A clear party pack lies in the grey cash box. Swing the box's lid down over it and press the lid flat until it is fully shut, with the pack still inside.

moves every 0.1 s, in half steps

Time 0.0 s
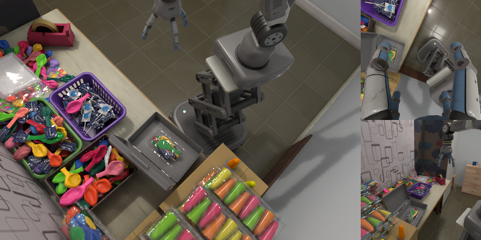C566 R504650394499600500588501547126t500427623i572500623m500572623r428500623e571596409

R500498500t500501500i499500500m500499500r501500500
R500500491498498501500t500512500i488500500m500488500r512500500
R498504479499492503500
R497510459499484507500t500511499i490500499m500490499r510500499
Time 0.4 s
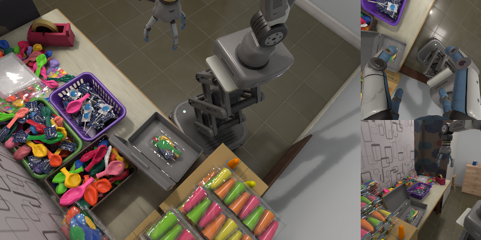C566 R504650392498600499587502549113t500437624i563500624m500563624r437500624e571596409

R495518442497478511500t500507499i490500499m500490499r510500499
R494522427496474513500t500506500i489500500m500489500r511500500
R493524416497470515500t500505500i488500500m500488500r512500500
R491526412495468516500t500505500i488500500m500488500r512500500
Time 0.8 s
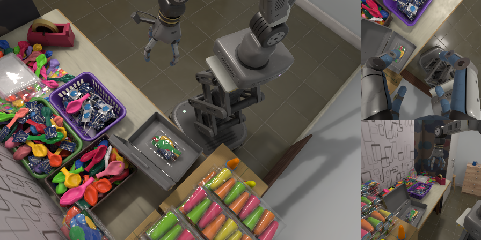C566 R502656374488599496573512567090t500446623i549500623m500549623r451500623e571596405

R491528412494466514500t500506500i495500500m500495500r505500500
R492530414494466514500t500508500i495500500m500495500r505500500
R492530414495468516500t500509500
R493530416495468516500t500501500i492500499m500492499r508500499
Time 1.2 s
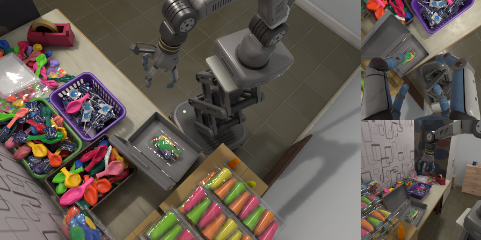C566 R500662355479597488553521582075t500455623i543500623m500543623r457500623e569598399

R493532416493466517500t500511499i478500496m500478496r522500496
R491534417493466517500t500505499i494500499m500494499r506500499
R491536417494468514500t500502500i506500501m500506501r494500501
R491536417494468514500
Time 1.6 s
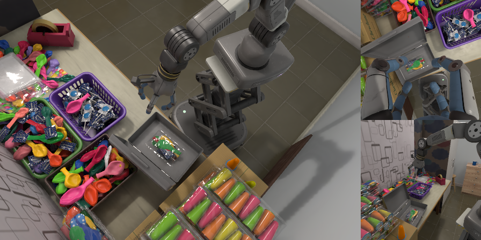C566 R498670336472594479529529591065t500459623i537500623m500537623r463500623e566602391

R490538420495468516500
R491542421495468516500
R491544421495466516500
R492544428494468514500
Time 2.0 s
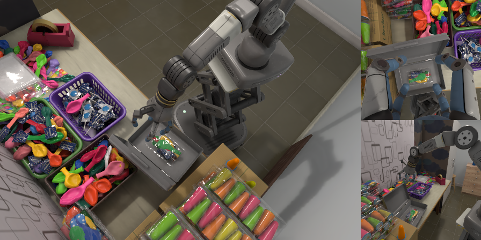C566 R496678321468590470505533594071t500458623i542500623m500542623r458500623e562609383

R494542436494472514500
R494534449495476512500
R498526465496482506500
R497514481497490504500
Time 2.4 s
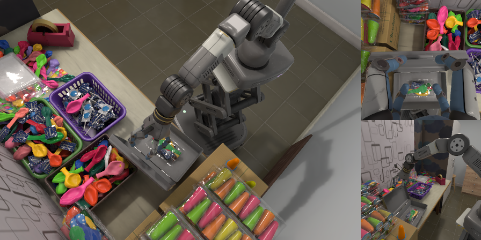C566 R495687308468586461484536592071t500458623i542500623m500542623r458500623e558616377

R499504494
hold
hold
hold
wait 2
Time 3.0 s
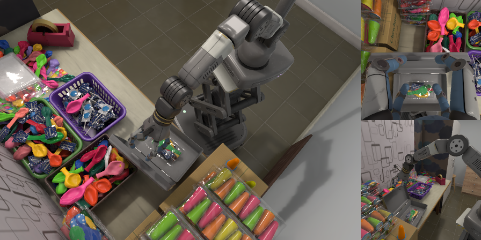C566 R494687308468586460484536592071t500458623i542500623m500542623r458500623e558617377

R502494504
hold
hold
hold
R495512494
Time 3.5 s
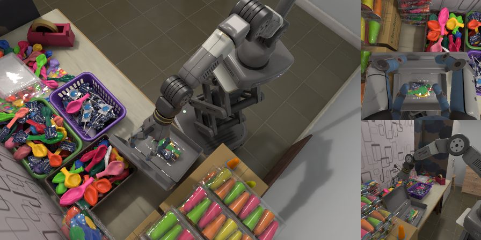C566 R495687308468586460484536592071t500458623i542500623m500542623r458500623e558617377

R487526484
R480540474
R477548469
R478552466
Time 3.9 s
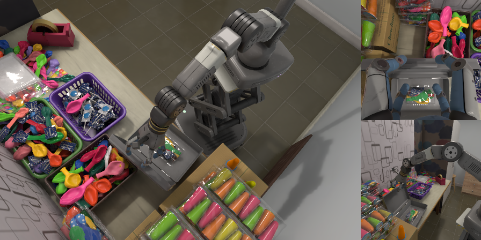C566 R491695303468586461484536592071t500458623i542500623m500542623r458500623e554626372

R479550468
R485546479
R493542490
R505534504
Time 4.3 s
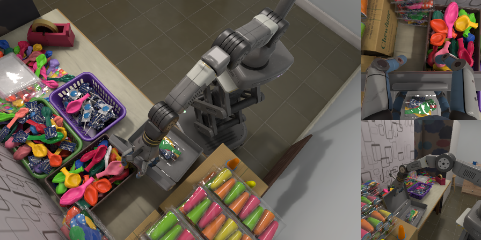C566 R487706298468586461484536592071t500458623i542500623m500542623r458500623e551638368

R513524516
R521508528499502503500
R527498536500502504500
R539488545500500504500
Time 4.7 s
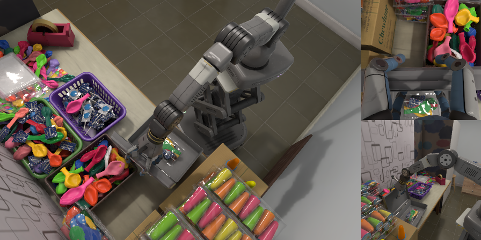C566 R491708302465585460484537592075t500455623i543500623m500542623r458500623e553631370

R545484553500500504500t500502500i498500500m500498500r502500500
R551488559499502507500t500505500i492500499m500493499r507500499
R555494564496502509500t500509499i487500498m500488498r512500498
R558504569494500510500t500502500i502500500m500502500r498500500
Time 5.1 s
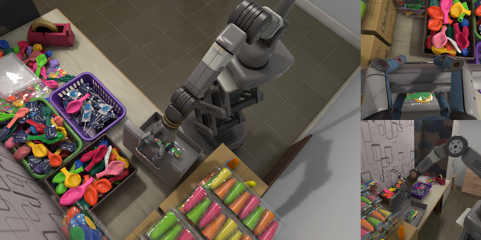C566 R501706314461582458483539591065t500459623i537500623m500537622r463500622e559616376

R555514573493500508500
R554528571490500507500t500496501i508500501
R553540567488500508500
R547548557487498509500
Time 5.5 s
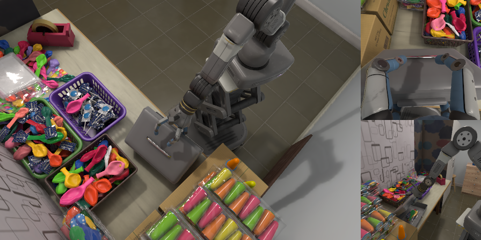C566 R512712328456576452481544588071t500458623i542500623m500542623r458500623e562610381

R542554551486498507500m500501500r499500500
R534556544488498506500
R527554536491498505500
R522548529493496504500
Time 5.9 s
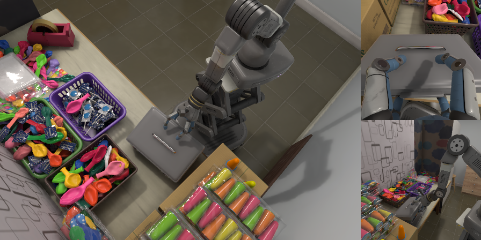C566 R520724337453569445477550583073t500457623i543500623m500543623r457500623e556618378

R519540524495498503500
R519532524
R518524522
R518520522m500499500
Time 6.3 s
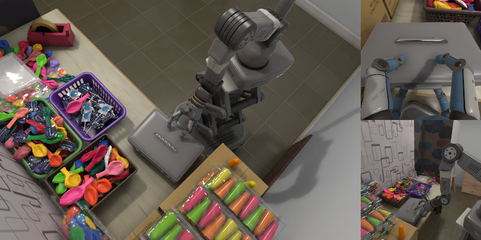C566 R524732342452567443475552582073t500457623i543500623m500544623r456500623e551626375

R515518521r501500500
R514518518
R511518512
R506512508
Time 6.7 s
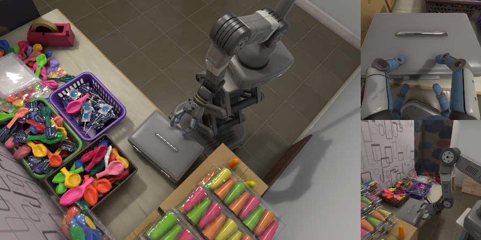C566 R527737346453567443475552582073t500457623i543500623m500543623r457500623e549631374

hold
hold
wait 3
R500500500
hold
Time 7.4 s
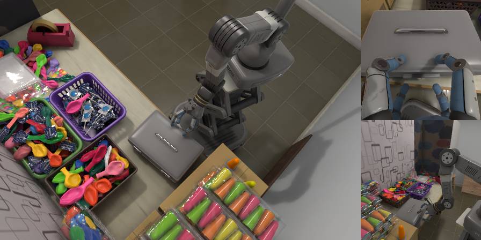C566 R527737346453567443475552582073t500457623i543500623m500543623r457500623e549631374

hold
R500498500
hold
Rt500498500i502500500m500502500r498500500
R500502500
R500508500
R500510500
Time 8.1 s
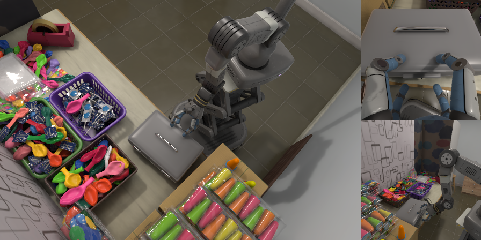C566 R527738346453567443475552582076t500456623i544500623m500544623r456500623e548632374

R500510500
R501510502
R501512502
R499516503501500497500
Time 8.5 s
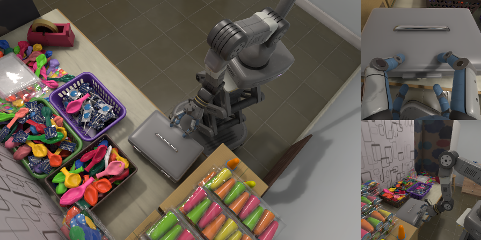C566 R527740346452566442475553581077t500454623i547500623m500545623r455500623e548634373

R499500498500500500500i497500500
R500498500503500496500t500502500m500498500r502500500
Rt500506499i491500499m500492499r508500499
R501500502502500499500t500506500i491500500m500490499r510500499
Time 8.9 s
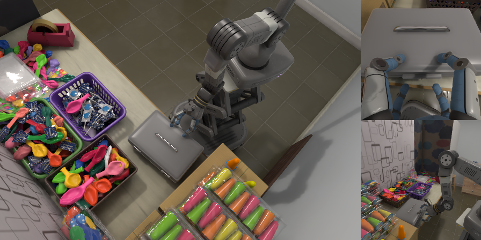C566 R527739345452566442475553581072t500456623i546500623m500541623r459500623e548634374

hold
Rt500505500
hold
R502492504504500494500t500502499i495500499m500502500r498500500
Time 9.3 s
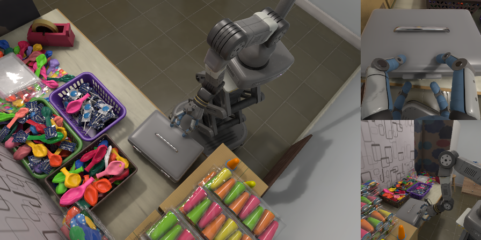C566 R527739345452566442475553581065t500457623i544500623m500535622r465500622e548634373

R502474504508500489500t500496500i502500500m500511501r489500501
R499452503510500488500t500488500i512500500m500519501r481500501
R498432501514500488500t500486500i515500500m500519500r481500500
R497422499518500486500i511500500m500513500r487500500
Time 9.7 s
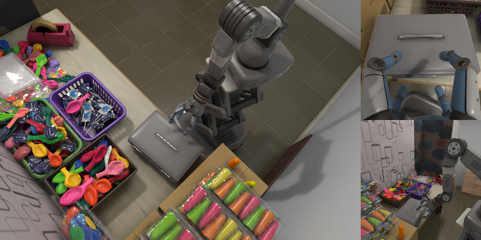C566 R527728346458575449479547586093t500446623i553500623m500552623r447500623e553620378

R498418496520500486500
R499426498519502488500
R497442499518502491500
R497464499512502494500
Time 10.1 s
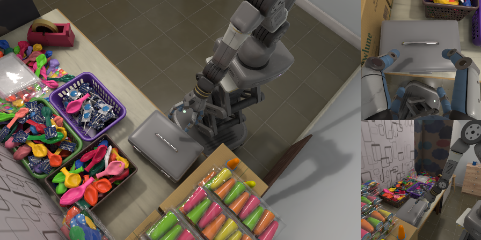C566 R526714346464584459483537591100t500443623i556500623m500556623r444500623e566604387

R500484500
R500496500
hold
hold
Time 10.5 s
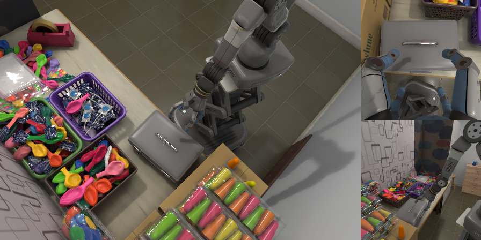C566 R526713346465585461484536592100t500443623i556500623m500556623r444500623e568603388

hold
hold
hold
hold
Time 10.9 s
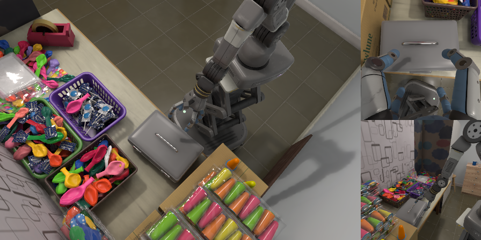C566 R526713346464585461484536592100t500443623i556500623m500556623r444500623e567603388

done
